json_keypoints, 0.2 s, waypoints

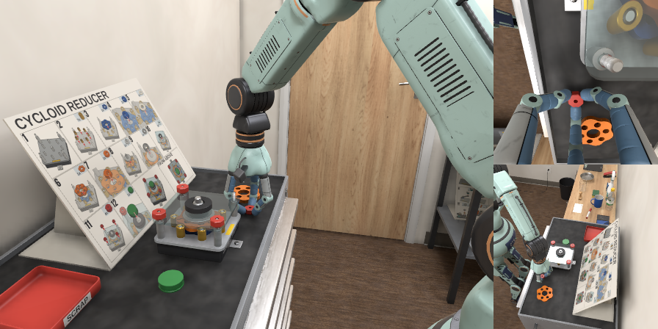R 395 -296 977, 0 0 -100, 87 -49 0, 18, tips 0 -16 145, 14 9 145, -15 9 145. Base. Camera 222 431 1380, 22 -90 -37, -97 -24 0
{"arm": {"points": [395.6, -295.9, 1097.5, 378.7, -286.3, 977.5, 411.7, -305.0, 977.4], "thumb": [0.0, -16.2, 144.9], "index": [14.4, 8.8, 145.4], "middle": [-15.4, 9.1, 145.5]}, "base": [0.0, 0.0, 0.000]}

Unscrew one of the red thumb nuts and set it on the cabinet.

{"arm": {"points": [396.3, -295.3, 1095.8, 384.8, -290.2, 975.8, 405.8, -301.6, 975.7], "thumb": [0.0, -17.2, 144.9], "index": [13.3, 8.8, 145.4], "middle": [-14.4, 9.1, 145.5]}, "base": [0.1, -0.1, 0.000]}
